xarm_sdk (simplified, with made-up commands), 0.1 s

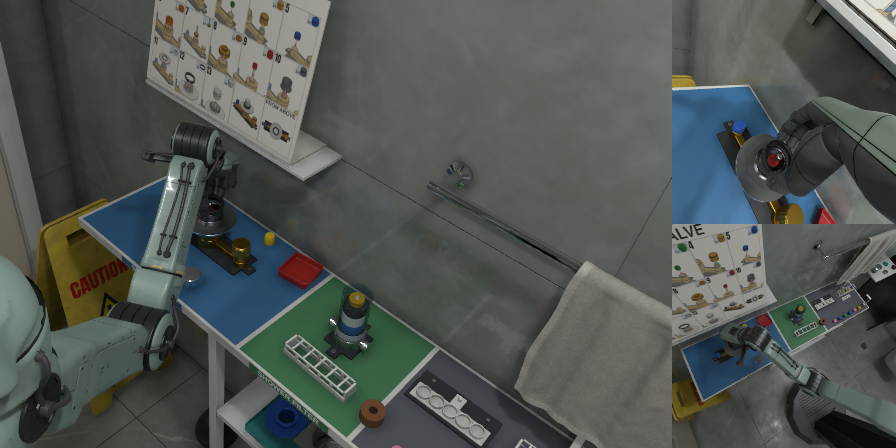R 671 408 121, 2 1 -100, 83 55 2, 51, tips 19 18 149, 31 89 150, 8 89 150, -13 51 67. Camera 7 -450 988, 61 47 -64, 68 -72 12
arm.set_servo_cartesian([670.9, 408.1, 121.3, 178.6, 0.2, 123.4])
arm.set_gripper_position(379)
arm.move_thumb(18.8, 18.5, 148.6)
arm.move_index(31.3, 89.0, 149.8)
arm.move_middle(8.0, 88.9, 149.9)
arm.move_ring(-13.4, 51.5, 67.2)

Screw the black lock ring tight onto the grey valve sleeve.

arm.set_servo_cartesian([670.8, 408.4, 120.5, 178.3, 0.5, 123.4])
arm.set_gripper_position(270)
arm.move_thumb(19.5, 31.8, 147.3)
arm.move_index(30.6, 82.8, 148.8)
arm.move_middle(7.9, 83.3, 147.5)
arm.move_ring(-13.3, 50.7, 67.7)
